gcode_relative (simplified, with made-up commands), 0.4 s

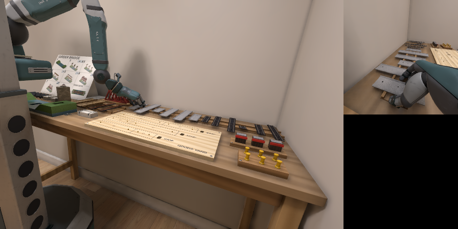R 257 -473 19, 58 -23 -78, -35 -94 2, 32, tips 15 14 125, 15 79 125, 6 44 75. Base. Camera -593 -685 226, 96 2 -27, 5 -100 8

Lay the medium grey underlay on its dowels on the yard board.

G91 G1 X0.5 Y0.2 Z-0.9 A0.0 B0.0 C0.0 S14.5
M100 (thumb) 0.3 5.4 -0.4
M100 (index) 0.1 -4.5 0.0
